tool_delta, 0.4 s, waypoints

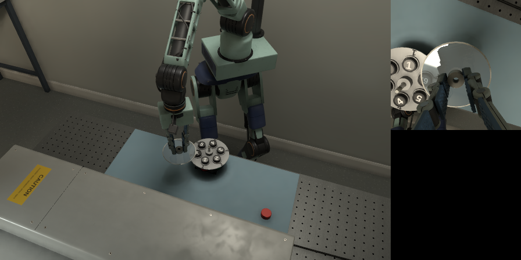R -74 817 689, 0 100 -1, -97 0 -23, 24. Camera 941, -2 73 68, 100 2 0

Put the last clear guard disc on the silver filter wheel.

R500415484501500512489
